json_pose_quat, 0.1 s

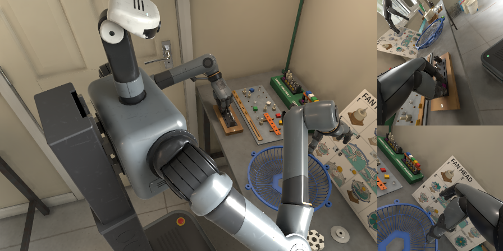R 559 -233 194, 0 0 -100, 100 0 0, 96, tips 17 -13 122, 29 106 123, 6 107 125, -18 107 121. L 490 230 34, 8 -2 -100, -5 100 -2, 1, tips 17 -33 124, 24 -57 125, 6 -44 67, -13 -41 60. Base. Camera -69 -530 897, 31 62 -72, 86 -51 -7
{"right": {"position": [0.559, -0.233, 0.194], "rotation": [0.000, -0.707, -0.707, 0.000], "gripper": 0.096, "thumb": [0.017, -0.013, 0.122], "index": [0.029, 0.106, 0.123], "middle": [0.006, 0.107, 0.125], "ring": [-0.018, 0.107, 0.121]}, "left": {"position": [0.490, 0.230, 0.034], "rotation": [0.038, -0.024, 0.999, -0.009], "gripper": 0.001, "thumb": [0.017, -0.033, 0.124], "index": [0.024, -0.057, 0.125], "middle": [0.006, -0.044, 0.067], "ring": [-0.013, -0.041, 0.060]}, "base": [0.000, 0.000, 0.000]}

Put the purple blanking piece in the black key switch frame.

{"right": {"position": [0.560, -0.233, 0.193]}, "left": {"position": [0.490, 0.230, 0.033], "gripper": 0.000, "thumb": [0.019, -0.040, 0.123], "index": [0.023, -0.050, 0.123]}}
